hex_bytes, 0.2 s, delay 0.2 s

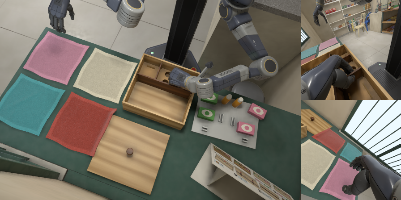R -309 887 694, 0 100 0, -40 0 -91, 62, tips 15 8 125, 21 85 125, 4 86 125, -12 86 122, -28 89 109. L 205 1044 530, 9 93 35, 87 10 -49, 0, tips 15 -39 123, 20 -54 125, 4 -52 124, -13 -49 121, -27 -51 109. Base. Camera 1130, 6 93 36, 100 -7 0

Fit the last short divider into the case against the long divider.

80080080080080080058D8008008008008008008008008008008008008008008007FB7FF80A800800800FFF800800800800800800800800800800800800800800800800800800
